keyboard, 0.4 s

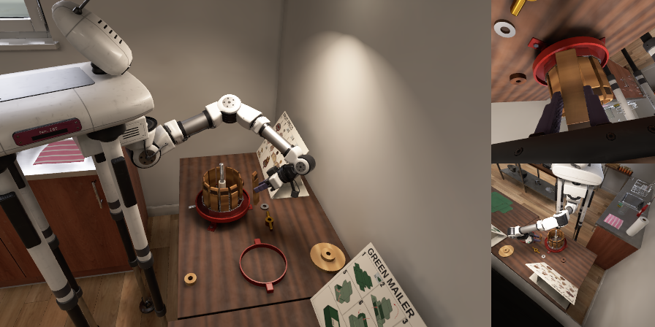R 68 756 931, -69 68 24, -43 -12 -89, 32. Base. Camera 1730, 1 57 82, 100 -2 0

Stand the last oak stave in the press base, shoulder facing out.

> a47 f6 w23 i6 q4 j3 x10
